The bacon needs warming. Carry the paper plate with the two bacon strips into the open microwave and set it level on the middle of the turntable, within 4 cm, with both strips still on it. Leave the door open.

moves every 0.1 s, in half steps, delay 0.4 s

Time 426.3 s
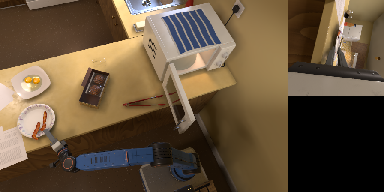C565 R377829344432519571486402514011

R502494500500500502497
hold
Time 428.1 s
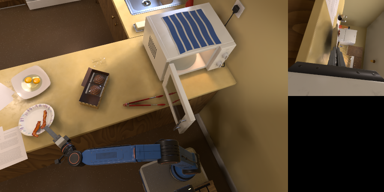C565 R380819346424514564489401509004

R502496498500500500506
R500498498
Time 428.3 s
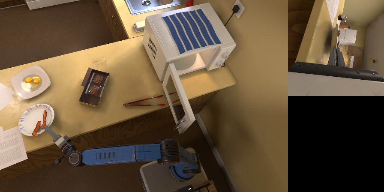C565 R380819346424514564489401509004

R495508495500506502500
R491522492502510502500
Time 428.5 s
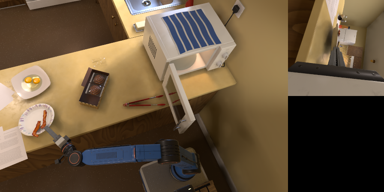C565 R380819346424514564489401509002

R490530490502512500500
R491530494500510500500
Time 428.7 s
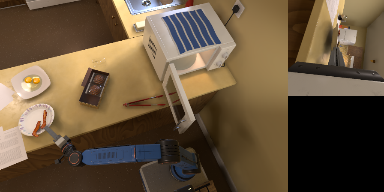C565 R380819346424515564489401509002

R493526495498508500500
R497522495
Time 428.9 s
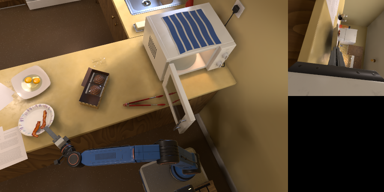C565 R378823345427514567490401509002

R501512496500502500506
R502504498500502500510
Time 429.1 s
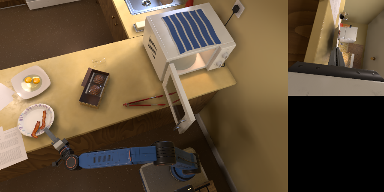C565 R378825344429514569490401509003

R502502498
hold
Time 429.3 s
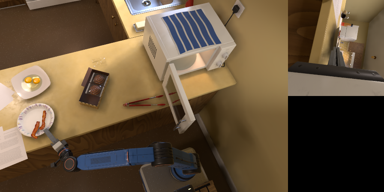C565 R377829344431514571491401510003

hold
R502494500
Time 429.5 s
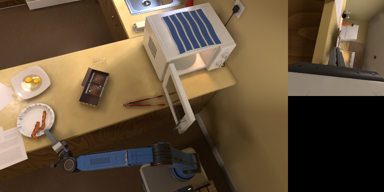C565 R377829344431513571491401510003

R497494504502500500500
R495496507
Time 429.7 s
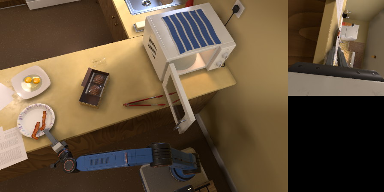C565 R377830344431514571491401510013

R495496507496500497500
R497494504491500492500
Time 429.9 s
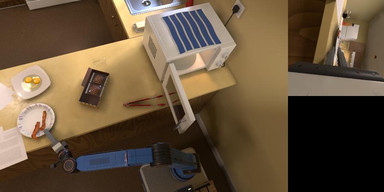C565 R377830344431514571491401510013

R500492500493500493500
hold
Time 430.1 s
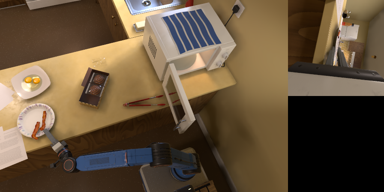C565 R376830345431513571490401509013

R502496498
R502496498500500500497
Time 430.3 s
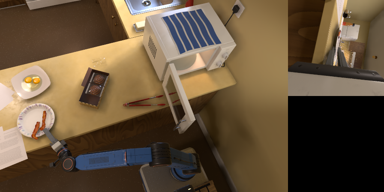C565 R375830345432517571488401512013

R502494498500500500497
R502494498500500500497
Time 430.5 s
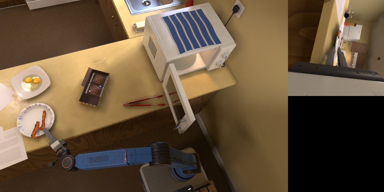C565 R375830345432519571486402513013

hold
hold
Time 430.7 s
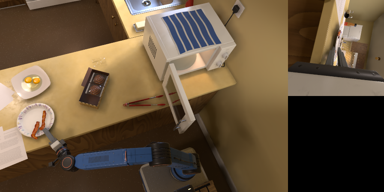C565 R375830345432519571486402514013

R502494498500500502497
hold
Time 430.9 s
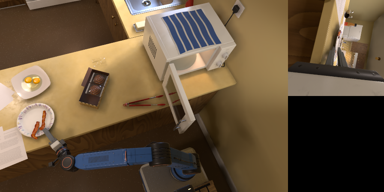C565 R375830345432519571486402514013

R502496500500500500497
hold
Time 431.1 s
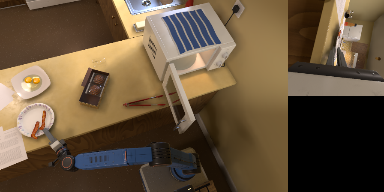C565 R375830345432519571486402514010

hold
R504494499500500500506
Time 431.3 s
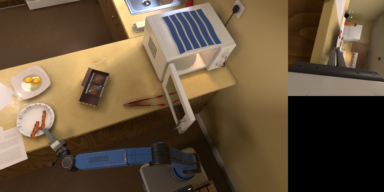C565 R375830345432519571487402514005

R504486499500498502500
R506474501502496502500
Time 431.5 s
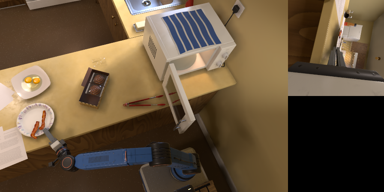C565 R375830345432519571487402513004

R511460504504492503500
R517450507503488505500
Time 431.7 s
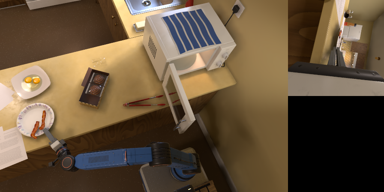C565 R375830345432519571487402513004

R517454507503488505500
R511470506504490503500
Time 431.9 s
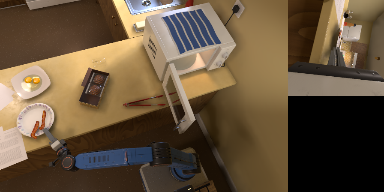C565 R376828345431518570487402513004

R506484501
hold
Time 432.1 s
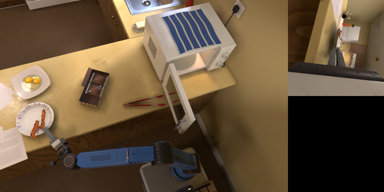C565 R377823346428516567488401511004

R502494498500500502500
hold
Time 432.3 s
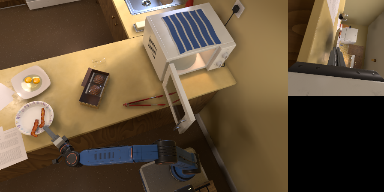C565 R378820347425515565489401509004

hold
hold
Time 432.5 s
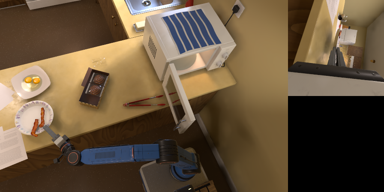C565 R378820347425514564489401509004

hold
hold
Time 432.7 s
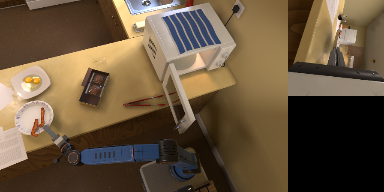C565 R378820347425514564489401509004

hold
hold
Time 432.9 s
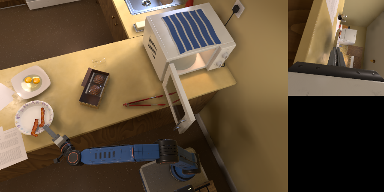C565 R378820347425514564489401509004

R512478500500494500490
R521460506500486500500
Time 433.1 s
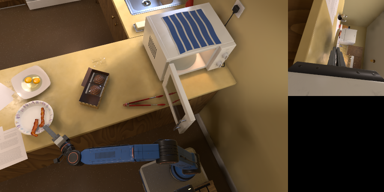C565 R378820347425514564489401509004

R534442514500476500500
R539440519500468500500
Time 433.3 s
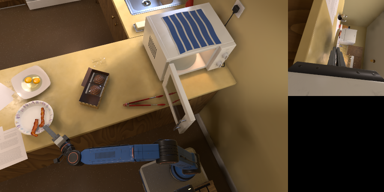C565 R378820347425514564489401509004

R549430522500462500500
R553428525500460500500
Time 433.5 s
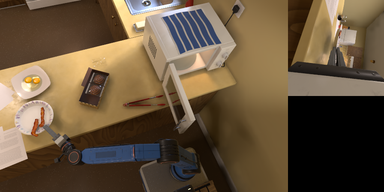C565 R381815348421514559489401508004

R553430523500464500500
R547436520500470500500
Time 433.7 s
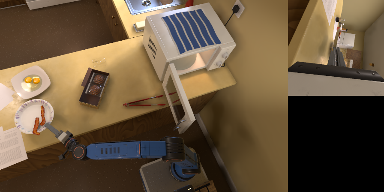C565 R384811349416514552488401507004

R548434516500474502500
R560426516500476500500
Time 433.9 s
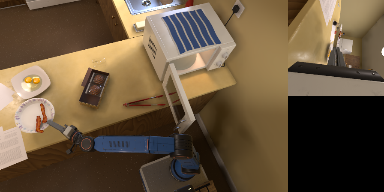C565 R389803352409514539487401505004

R573414512500480500500
R580408507500486500500
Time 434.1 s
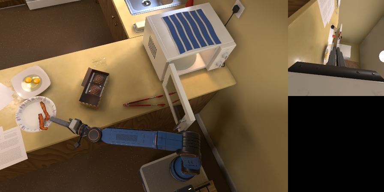C565 R394797354405514529487401504004

R580410505500492500500
R583414504500494500500
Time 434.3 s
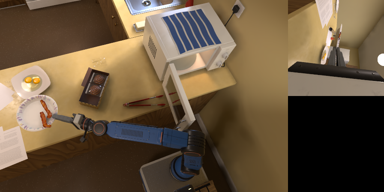C565 R402788356403514519486401502004

R586416506
R588418505500498500500
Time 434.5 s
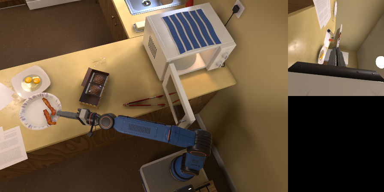C565 R408781356402514515486401502004

R592422506
R594428508
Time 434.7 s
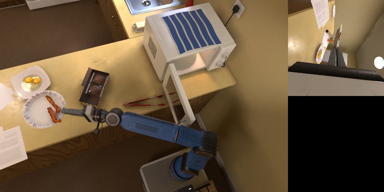C565 R419771357402514512486401501004

R596430510500502500500
R598436510500504500500
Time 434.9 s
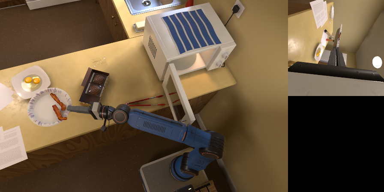C565 R428762358402514512486401501004

R602440511500506500500
R603444513500508500500
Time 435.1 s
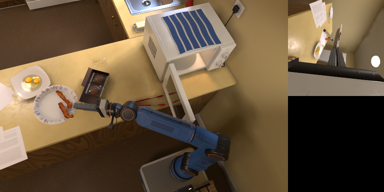C565 R436757358402514512486401501004

R605448518500508500500
R606454522500510500500
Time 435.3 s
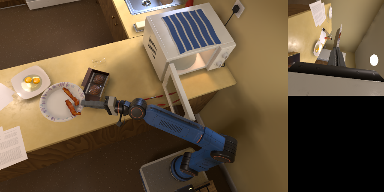C565 R446750359402514513486401502004

R609460525500512500500
R611466527500512498500
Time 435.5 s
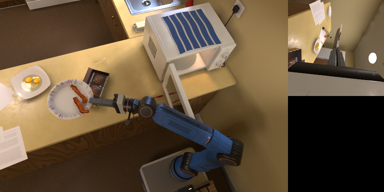C565 R460744361402514516487401502004

R610470531500514498500
R610478535500516500500
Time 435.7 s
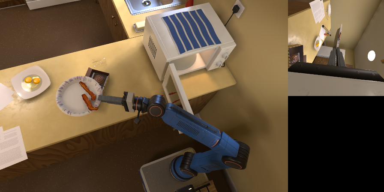C565 R471739363403513519487401503004

R609482537500518500500
R611488539500520500500
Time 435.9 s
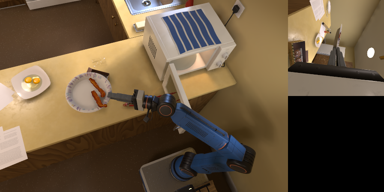C565 R480737365403514522487401503004

R613492541500522498500
R612496543500524498500
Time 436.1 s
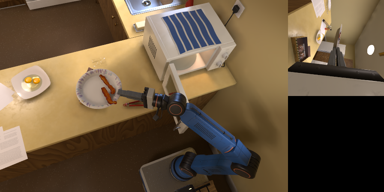C565 R492735369405514527487401504004

R612496547500528498500
R611500549500530500500
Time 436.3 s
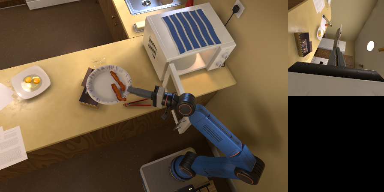C565 R504733373407513533488401505004

R613502550500532500500
R613502552500532498500
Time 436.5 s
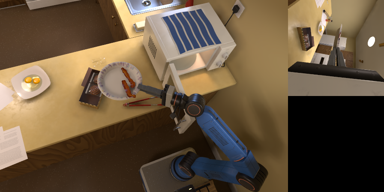C565 R516733377410514540488401506004

R615502554500534498500
R615502554500538498500
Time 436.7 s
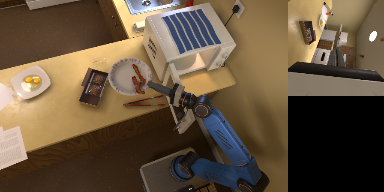C565 R530734383415513551489401508004

R617500552500540500500
R622500549500540500500
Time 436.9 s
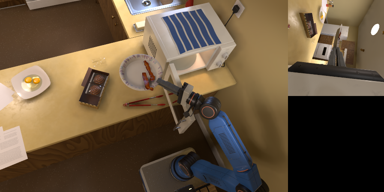C565 R540734387420514558489401508004

R624500545500540498500
R625500538500542498500
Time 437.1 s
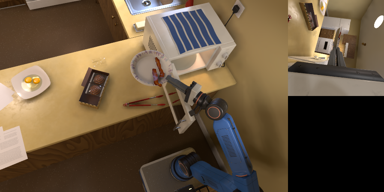C565 R551734392427514567490401510004

R629500530500544500500
R630502522500544500500
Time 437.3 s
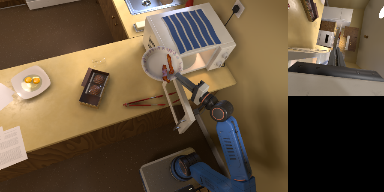C565 R564734397437514576492401511004

R631506518500544500500
R632512510500544498500
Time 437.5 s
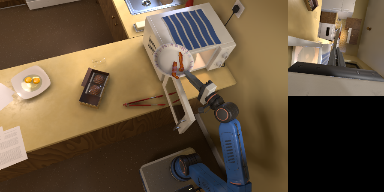C565 R576735401448514584493401512004

R627524507500542498500
R613550505500536500500
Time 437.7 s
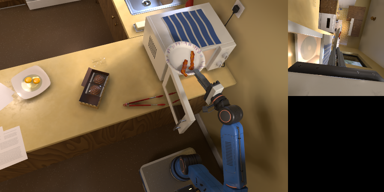C565 R590735403461514591495401513004

R593574500500530500500
R563596497500522500500
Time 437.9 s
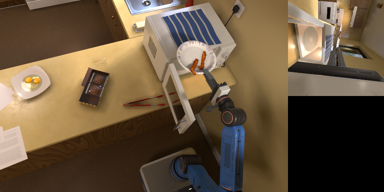C565 R603737404475514596497401514004

R537608496500514500500
R516614499
